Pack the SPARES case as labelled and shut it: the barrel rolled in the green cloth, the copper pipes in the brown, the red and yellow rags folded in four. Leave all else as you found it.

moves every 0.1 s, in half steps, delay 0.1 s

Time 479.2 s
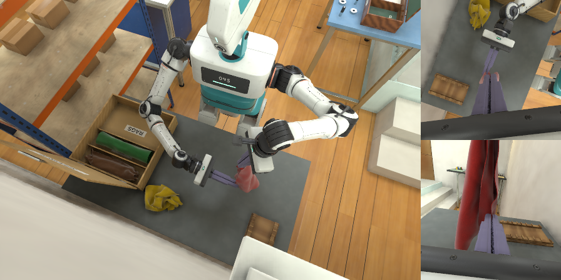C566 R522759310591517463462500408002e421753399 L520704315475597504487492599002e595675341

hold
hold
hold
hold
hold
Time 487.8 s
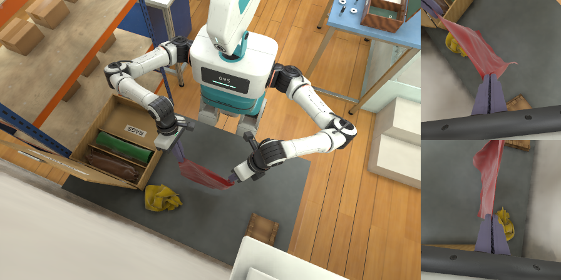C566 R465725327512596473459480411002e408686396 L513725308464593499578531554002e601691337

R499500498498500501500 L500500500487534492500e489490498
L500500500488534494500
L497500500488534494500
L499502498485534493500
L500500500485534493500
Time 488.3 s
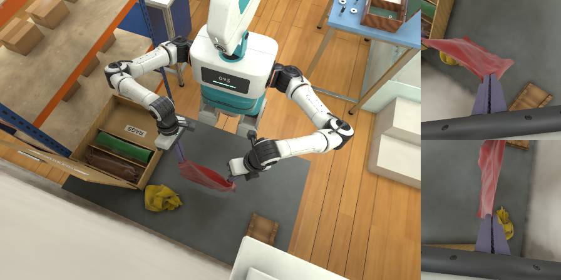C566 R465725326511595473459479411002e408685395 L512725308470595498593530521002e598689336

L500500500488534494500
L499500498488534494500
L499500498487536492500
L500500500487536492500
L500500500487534495500
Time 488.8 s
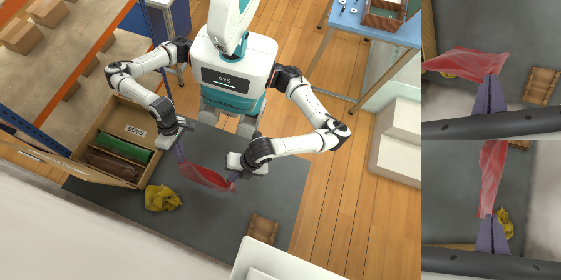C566 R465725326511595473459480411002e408685395 L512725308475597495596524486002e595689335

L499500498487534495500
L499500498488534494500
L497500500487534492500
L497500500485534493500
L499498498487534495500e498492501
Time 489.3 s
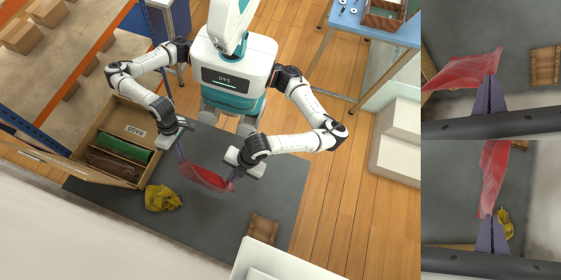C566 R465725326511595473459480411002e408685395 L512725308478597491587515453002e593689335

R500500500 L499498498488534494500
L499500498488534494500
L497500500488532494500
L499500498492520496500
L500500500
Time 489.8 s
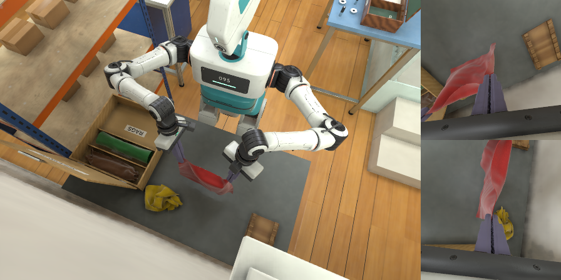C566 R465725326511595473459480411002e408685395 L511725307480597486569504428002e592688335

hold
hold
hold
hold
hold
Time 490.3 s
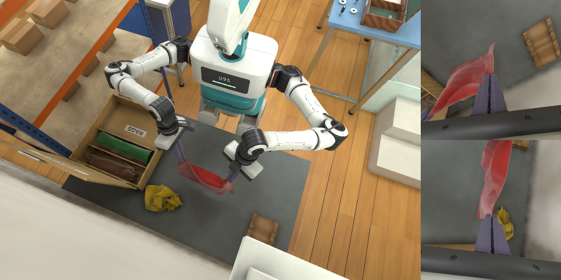C566 R465725326511595473459480411002e408685395 L512725307480597486568503427002e592688335

hold
R503500490497500502500 L508500487496500501500
R507502478492502503500 L514502475491500501500
R509504474491502504500 L519504472491498501500
R507504475491502504500 L519502472491498501500
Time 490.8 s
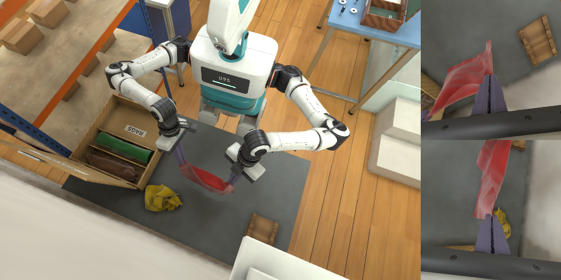C566 R466725323510595469458476412002e409685395 L513726304480596482568501427002e594688335

R507502475491502504500 L516502471491498501500
R508502477492502503500 L518502470490498503500
R508502477492502503500 L519504472490500503500
R507502475492502503500 L518504470491500501500
R502504472494502502500 L511504470
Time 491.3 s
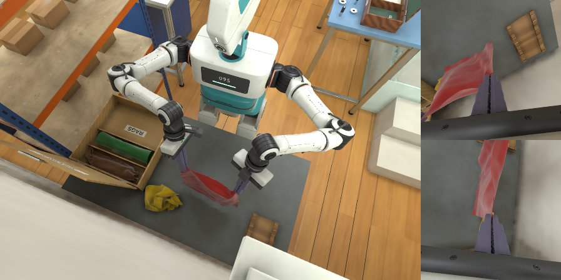C566 R468726317506592462458468415002e412685392 L518726296478594473569496428002e599690336

R500508468 L506506467
R498508467 L503508466
R500506468 L503508466498500501500
R501506467 L501506467
R501508470498500501500 L502506469
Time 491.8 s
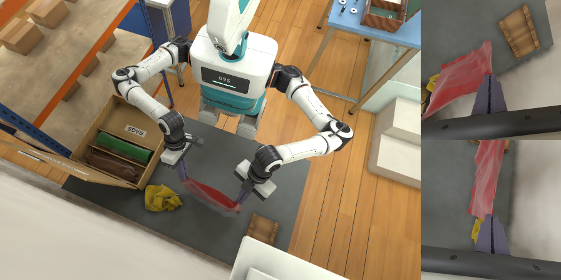C566 R468728308505592461457467416002e416686389 L520728287477593472570496428002e599692336

R499506481 L502504482
L501502494
L500498500
hold
hold
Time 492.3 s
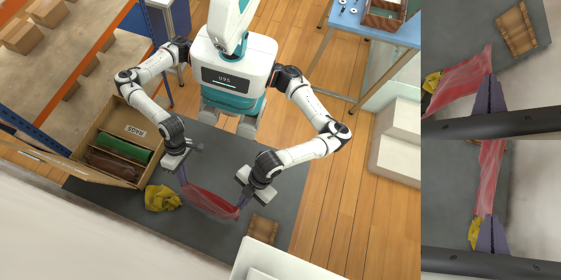C566 R468729305505592460458466416002e418687387 L520729284478593472570495428002e597692335

hold
hold
hold
hold
hold
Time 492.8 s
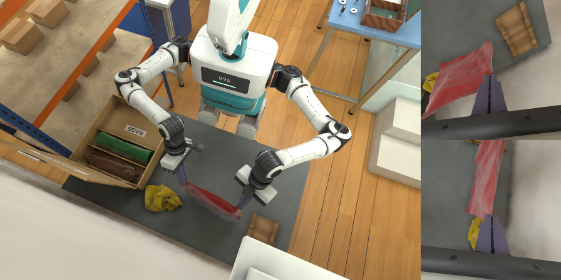C566 R468729305505592460458466416002e418687387 L520729283477593472570495428002e597692335

hold
hold
hold
hold
hold
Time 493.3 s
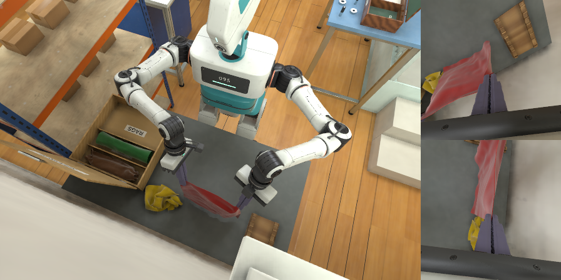C566 R468729305505592460458466416002e418687387 L520729283477593472570495428002e597692335

hold
hold
hold
hold
hold
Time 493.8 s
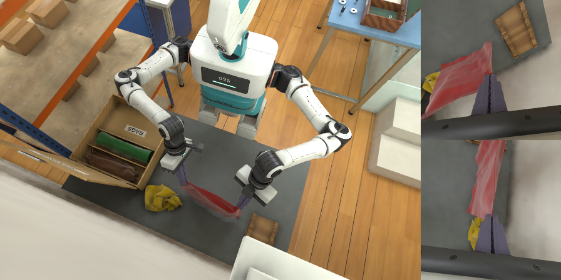C566 R468729305505592460458466416002e418687387 L520729283477593472570495428002e597692335

hold
hold
hold
hold
hold
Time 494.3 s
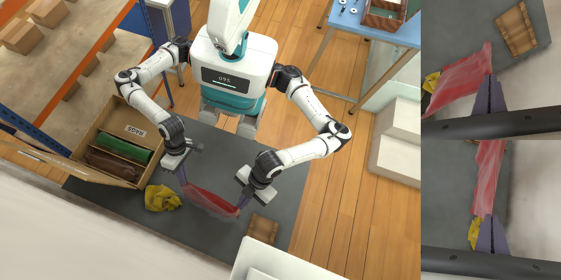C566 R468729305505592460458466416002e418687387 L520729283477593472570495428002e597692335

hold
hold
hold
hold
hold
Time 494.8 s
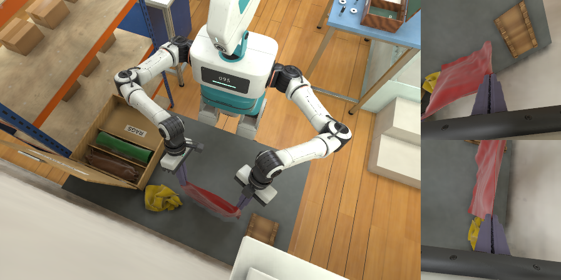C566 R468729305505592460458466416002e418687387 L520729283477593472570495428002e597692335

hold
hold
hold
hold
hold
R506506513 L504506512500498500500
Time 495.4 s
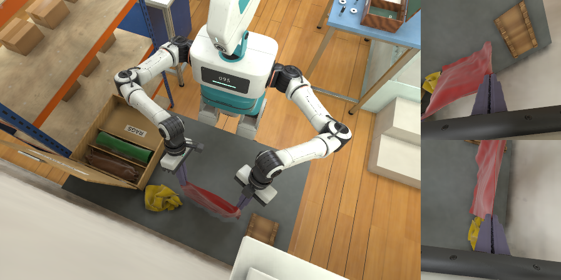C566 R468729305505592460458466416002e418687387 L520729283477593472570495428002e597692335

R510512525 L509512523
R511512529502500499500 L512514528500498500500
R511512529 L511514529503498500500
R511514529 L511514529503498500500
R511514529 L511514529502498499500
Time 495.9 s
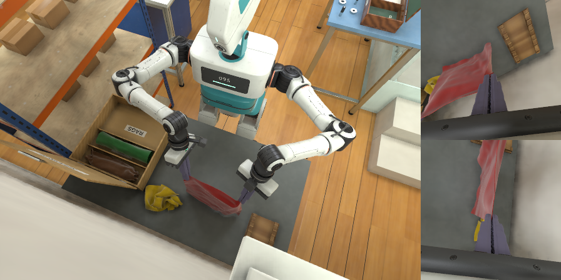C566 R471732311505592461457467416002e415687389 L523732290478593472571496430002e602694337

R513514532503500500500 L512512531503496500500
R514514534e493494507 L514514534504496499500e523500511
R514512534504498499500 L515514536504496499500
R513510535 L513512535504496499500
R514512537503500498500 L513512535504496499500
